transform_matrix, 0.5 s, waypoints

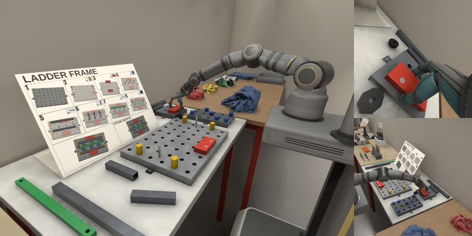R 686 -58 13, 1 0 -100, 100 1 1, 46, tips 13 9 105, 20 68 105, 5 68 105. Base. Camera 137 881 388, 46 -81 -37, -86 -51 3
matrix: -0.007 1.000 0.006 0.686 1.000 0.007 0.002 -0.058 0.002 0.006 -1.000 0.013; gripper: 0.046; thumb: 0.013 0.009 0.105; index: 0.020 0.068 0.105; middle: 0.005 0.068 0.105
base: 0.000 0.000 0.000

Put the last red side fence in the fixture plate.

matrix: -0.007 1.000 0.006 0.686 1.000 0.007 0.002 -0.058 0.002 0.006 -1.000 0.043; gripper: 0.029; thumb: 0.015 0.041 0.096; index: 0.019 0.051 0.102; middle: 0.005 0.052 0.101
